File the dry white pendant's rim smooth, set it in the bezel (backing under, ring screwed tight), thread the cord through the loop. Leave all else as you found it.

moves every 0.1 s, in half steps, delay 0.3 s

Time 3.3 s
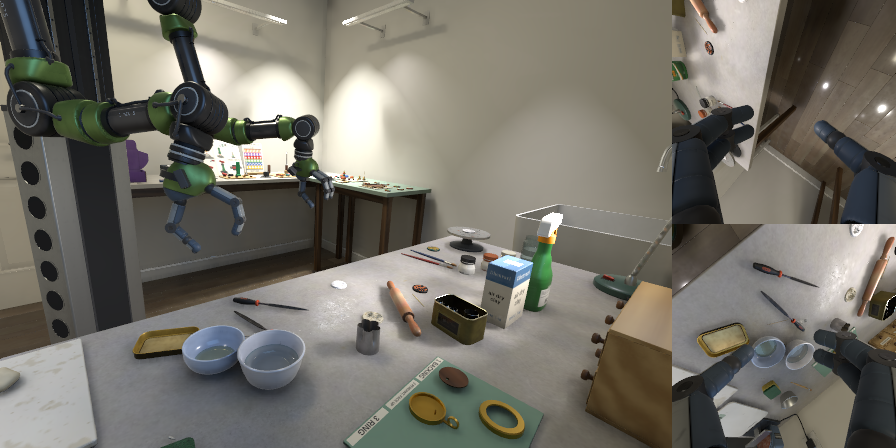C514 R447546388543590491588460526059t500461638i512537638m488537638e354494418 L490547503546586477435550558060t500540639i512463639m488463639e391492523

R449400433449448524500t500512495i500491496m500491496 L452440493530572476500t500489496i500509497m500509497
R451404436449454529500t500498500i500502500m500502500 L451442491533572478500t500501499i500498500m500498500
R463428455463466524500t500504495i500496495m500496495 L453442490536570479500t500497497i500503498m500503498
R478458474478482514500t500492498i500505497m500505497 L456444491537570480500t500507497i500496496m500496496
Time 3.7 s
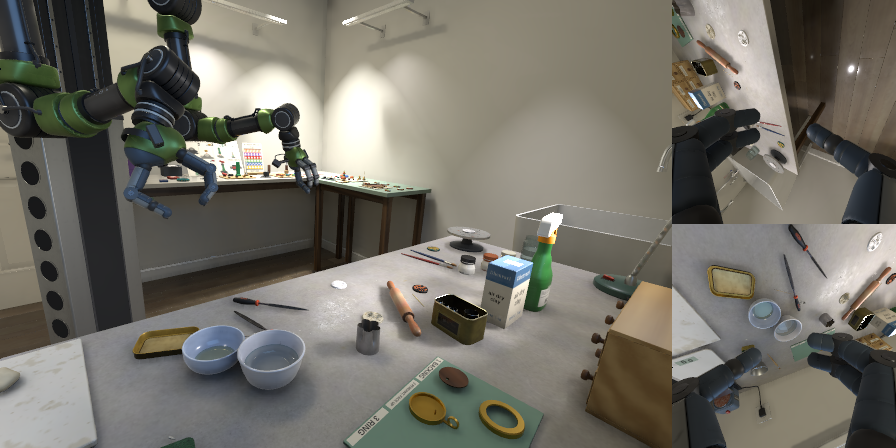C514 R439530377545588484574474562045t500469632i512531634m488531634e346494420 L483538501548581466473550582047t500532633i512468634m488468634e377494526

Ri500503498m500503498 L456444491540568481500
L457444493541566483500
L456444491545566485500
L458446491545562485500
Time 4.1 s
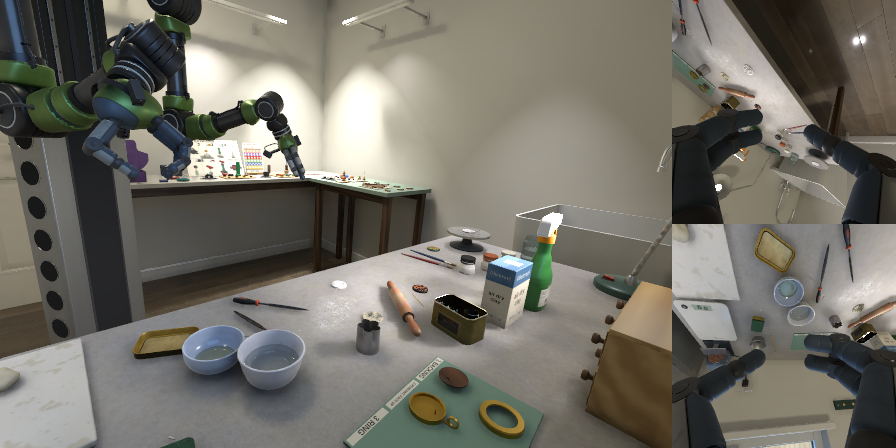C514 R433517368538588473560498580038t500473629i512528631m488528631e343494421 L475528500543582464514534593041t500529630i512471633m488471633e368494528

L470460494534546487500
hold
L493490500508510497500
hold
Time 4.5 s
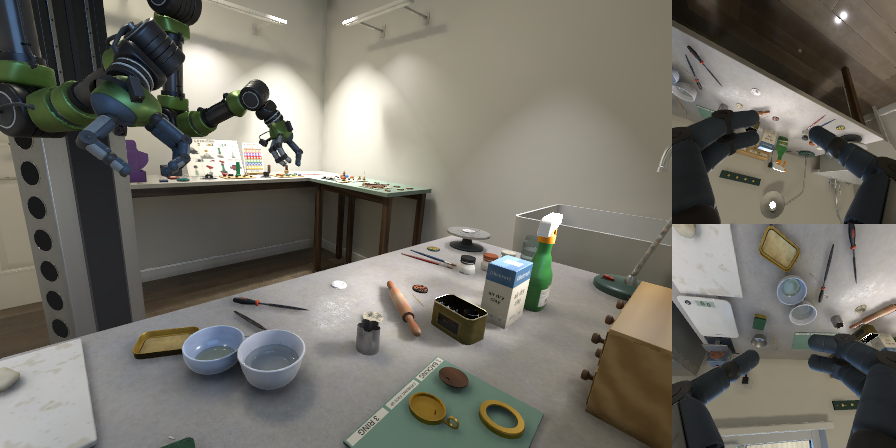C514 R433517367538588472559500580048t500467629i512531631m488531631e343494421 L468520498539587469549509586049t500533629i512468631m488468631e361494531

hold
hold
hold
hold
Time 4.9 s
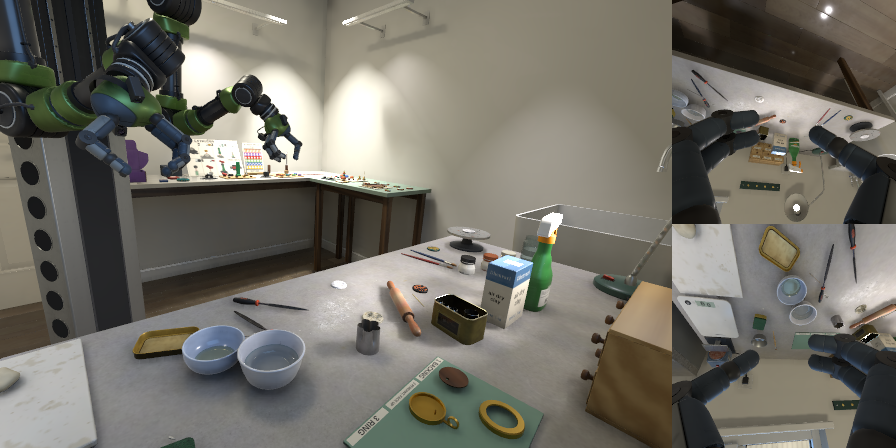C514 R433517367538588472560500580048t500467629i512531631m488531631e343494421 L466517498538588472559500581049t500533629i512468631m488468631e359493533

hold
R497498502 L496500501
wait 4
B505500499
B514501498
B525501497
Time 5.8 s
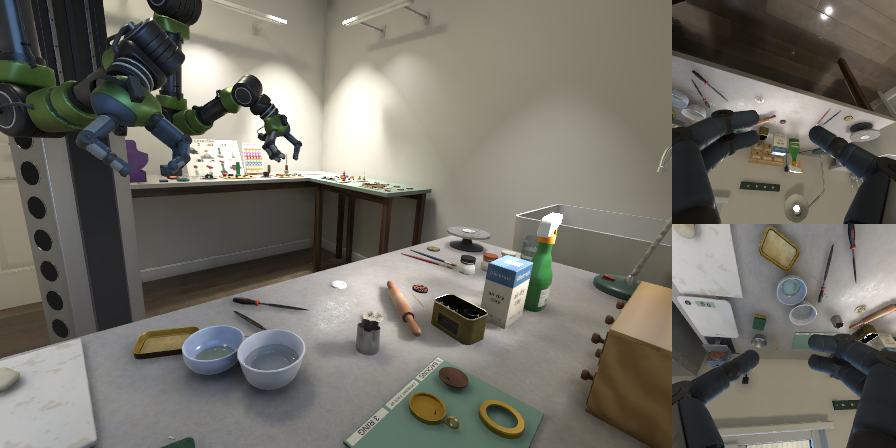C514 R433517368538588472560500580048t500467629i512531631m488531631e343494421 L466517498538588472559500581049t500533629i512468631m488468631e359493533

R506502498 B535502496
B544502494
B551502493
B556502493
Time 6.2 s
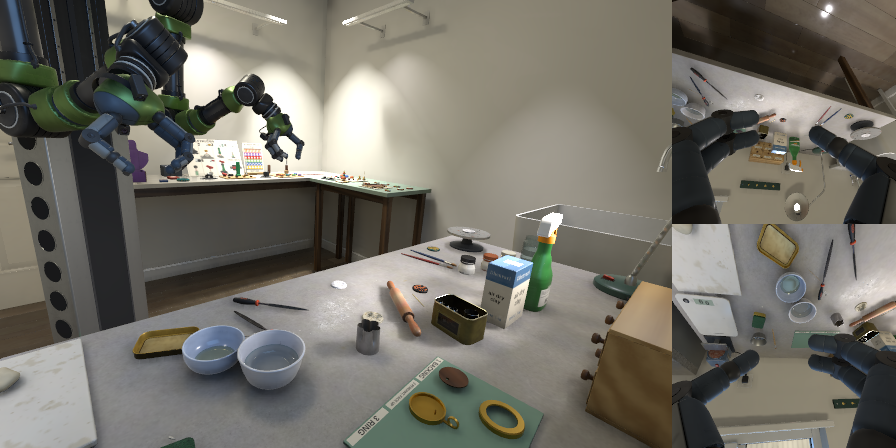C514 R435516367538588472560499580048t500467629i512531631m488531631e348494420 L469516497538588472560500580049t500533629i512468631m488468631e364493532

B559502493
B560503492
B559502492
B555502493
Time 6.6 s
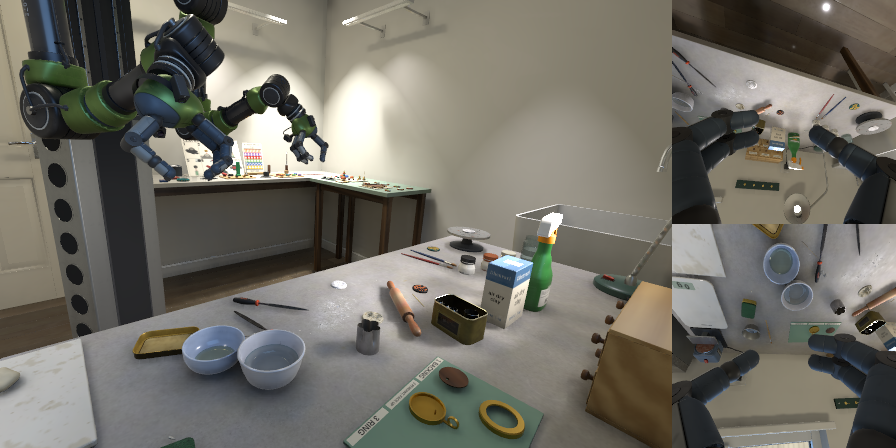C514 R454517360537588471561500579048t500467629i512531631m488531631e366494415 L491517490537588471561500579049t500533629i512468631m488468631e385493527

B550502494
B543502494
B534502495
B523501497
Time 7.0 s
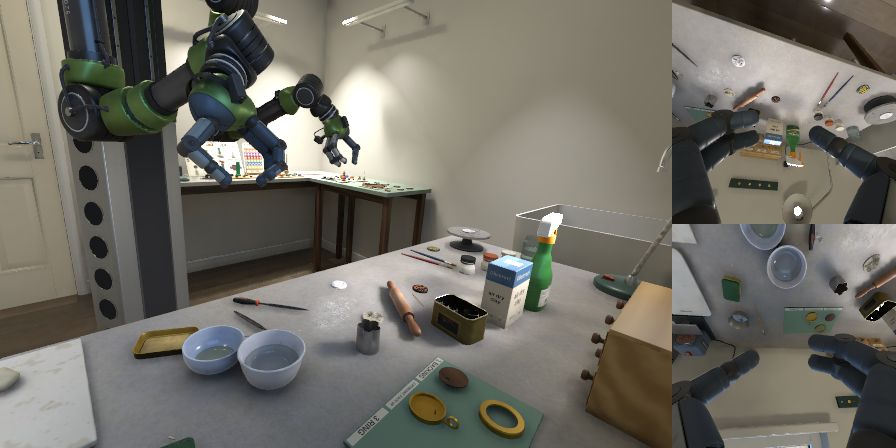C514 R476517352537588470563500578048t500467629i512531631m488531631e388494409 L515517481536588471563500578049t500533629i512468631m488468631e409493521

B513501499
hold
L494496502
hold
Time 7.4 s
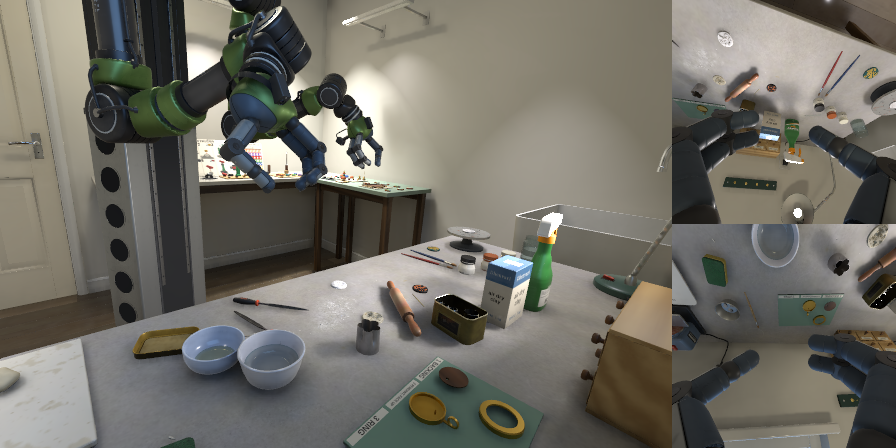C514 R489517347536588470564500577048t500467629i512531631m488531631e402494406 L530517476536588470564500577049t500533629i512468631m488468631e424493517

hold
hold
hold
hold
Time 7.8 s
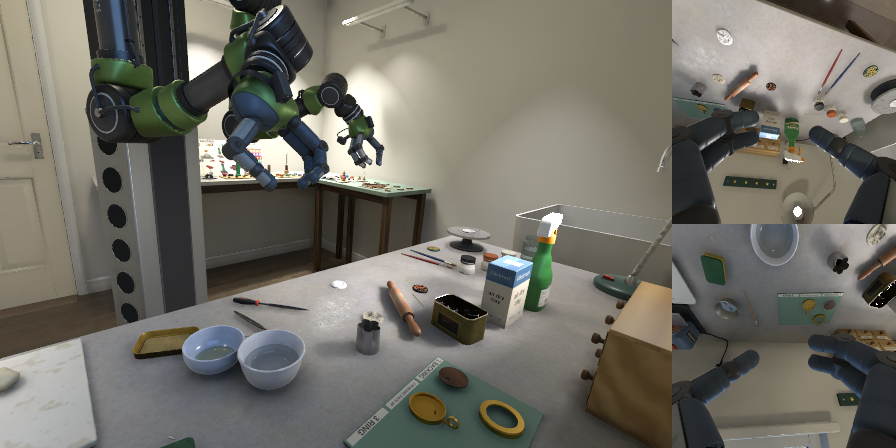C514 R489517348537588470564500577048t500467629i512531631m488531631e403494406 L530517476536588470564500577049t500533629i512468631m488468631e425493517

hold
hold
hold
hold
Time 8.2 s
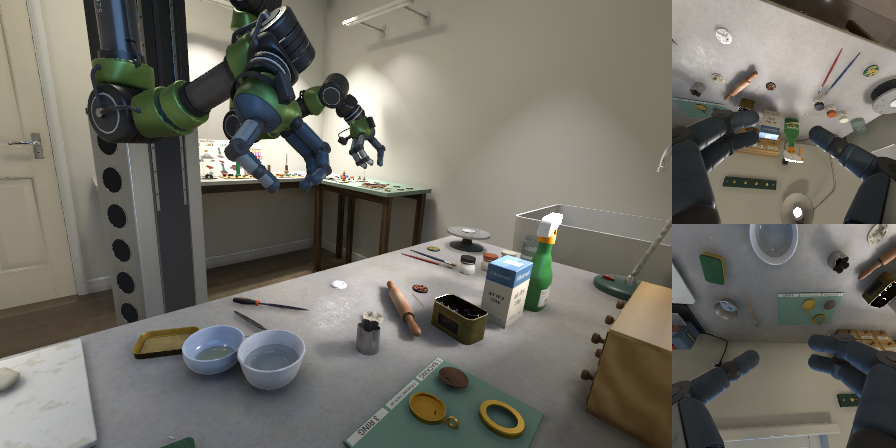C514 R490517347536588470564500577048t500467629i512531631m488531631e403494406 L531517476536588470564500577049t500533629i512468631m488468631e426493517

hold
R489516519502496503500t500504500i500496500m500496500 L493516490479486504500
R476534540503492508500t500512500i500489500m500489500 L484534479458470506500
R462558566506486513500t500505499i500497499m500497499 L476548470440456511500
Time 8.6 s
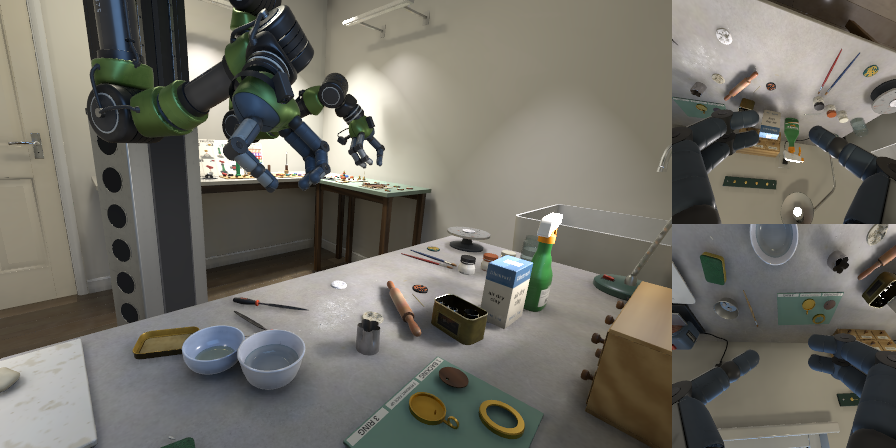C514 R489517347536588470564500577048t500467629i512531631m488531631e403494406 L530517476536588470564500577049t500533629i512468631m488468631e426493517

R451574582508482516500t500502500i500498500m500498500 L472554465435450514500
R446584593509478518500t500503500i500498500m500498500 L472554465434446517500
R447588597509478518500t500508497i500493498m500493498 L473556463437444520500
R447590597509478518500t500502500i500497500m500497500 L475556462438444522500
